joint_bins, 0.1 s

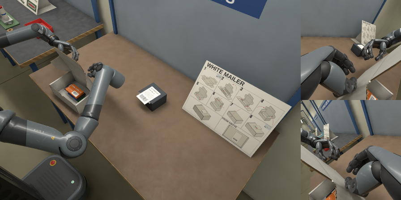R joints 27 52 -21 98 113 -62 10, 550 -122 1043, -44 74 -50, 86 51 -1, 14, tips 18 38 119, 25 66 123, 6 73 123, -15 74 121. L joints 35 49 -32 96 113 -57 11, 556 56 1042, -48 -72 -50, -83 56 0, 14, tips 18 -38 119, 25 -65 123, 6 -72 123, -15 -74 121. Torso joints 727. Base. Camera 118 -870 1811, 49 39 -78, 61 -79 0

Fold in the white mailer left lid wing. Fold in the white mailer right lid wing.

124 129 128 134 125 137 133 60 128 128 128 128 128 128 128 127 128 128 126 128 124 130 128 134 125 137 135 58 129 127 128 128 129 128 128 130 128 129 130 128 128 128 128 128
